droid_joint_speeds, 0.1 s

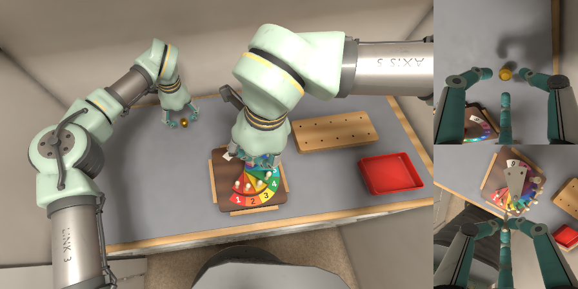R joints 124 8 -103 95 -86 97 -50, 421 33 256, -1 0 -100, 19 -98 0, 7, tips 0 -12 146, 10 5 146, -9 5 146. L joints 93 28 -100 60 -115 101 23, 634 247 70, 0 0 -100, 92 39 0, 50, tips 0 33 147, 28 -17 147, -28 -16 146. Torso joints 299. Base. Camera 241 81 683, 43 7 -90, 5 -100 -5

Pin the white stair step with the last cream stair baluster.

[-0.18, -0.34, -0.20, -0.88, -0.06, 0.14, -0.73, 1.00, 0.000, 0.000, 0.000, 0.000, 0.000, 0.000, 0.000, 0.000, 0.000, 0.00, 0.00, 0.00, 0.01, 0.00, 0.00, 0.01, 0.65, 0.000, 0.000, 0.000, 0.000, 0.000, 0.000, 0.000, 0.000, 0.000, 0.000, 0.000, 0.000, 0.00]
